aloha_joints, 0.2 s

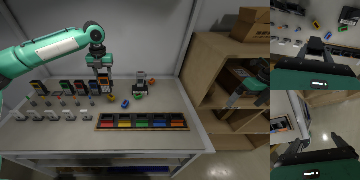R joints 113 78 -100 115 -81 99 -147, 472 -431 217, 0 0 -100, 7 -100 0, 110. L joints 97 41 -81 101 97 -102 65, 580 196 242, -1 1 -100, 8 -100 -1, 52. Torso joints 613. Base. Camera 138 5 570, 74 5 -68, 7 -100 0
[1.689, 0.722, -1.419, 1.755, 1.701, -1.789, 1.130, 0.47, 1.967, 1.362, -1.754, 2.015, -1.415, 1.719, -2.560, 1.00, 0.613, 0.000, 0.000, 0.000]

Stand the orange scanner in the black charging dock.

[1.678, 0.615, -1.413, 1.764, 1.703, -1.774, 1.245, 0.38, 1.967, 1.363, -1.753, 2.015, -1.415, 1.719, -2.560, 1.00, 0.613, 0.000, 0.000, 0.000]
